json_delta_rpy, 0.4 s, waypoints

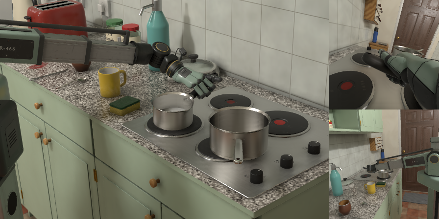R 322 -734 937, 0 -53 -85, -77 -54 34, 0, tips 64 97 79, 22 53 86, 5 47 80, -12 47 77. Camera -1401 -820 1672, 90 12 -41, 12 -99 -4

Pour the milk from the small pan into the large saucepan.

{"arm": {"position": {"x": -13.2, "y": -11.8, "z": 47.7}, "rotation": {"roll": -6.7, "pitch": 6.0, "yaw": -0.9}, "thumb": {"thumb_x": 0.4, "thumb_y": -1.0, "thumb_z": 1.1}, "index": {"index_x": -0.1, "index_y": -3.0, "index_z": -3.2}, "middle": {"middle_x": 0.0, "middle_y": -1.8, "middle_z": -4.4}, "ring": {"ring_x": 0.0, "ring_y": -1.0, "ring_z": -3.0}}}
